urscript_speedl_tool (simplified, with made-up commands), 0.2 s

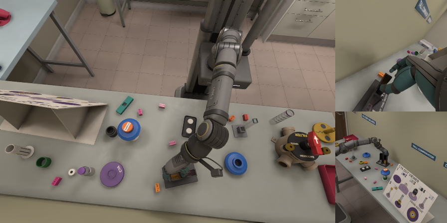R 41 546 11, 8 94 -33, -98 1 -22, 26, tips 13 13 105, 12 66 105, 5 36 62. Base. Camera 680, 3 91 42, 100 -3 0

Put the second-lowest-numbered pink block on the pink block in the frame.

speedl(in_tool([-0.059, 0.003, -0.071, -0.01, 0.00, 0.04]), a=5)
rq_move(169)
set_thumb([0.000, 0.000, 0.000])
set_index([0.000, 0.000, 0.000])
set_middle([0.000, 0.000, 0.000])
set_base([0.000, 0.000, 0.00])
